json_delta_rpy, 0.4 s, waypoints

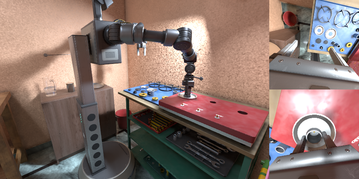R 551 -454 93, 0 0 -100, -64 -77 0, 56. L 584 186 392, 0 0 -100, 0 -100 0, 110. Base. Camera -307 -989 436, 53 79 -30, 83 -56 -2

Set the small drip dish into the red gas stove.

{"right": {"position": {"x": 0.0, "y": 0.0, "z": 10.0}, "rotation": {"roll": 0.0, "pitch": -0.1, "yaw": 0.2}, "grip": 0.60}, "left": {"position": {"x": 0.8, "y": 0.9, "z": 0.3}}, "base": {"forward": 0.2, "left": 0.0, "turn_left": 0.0}}
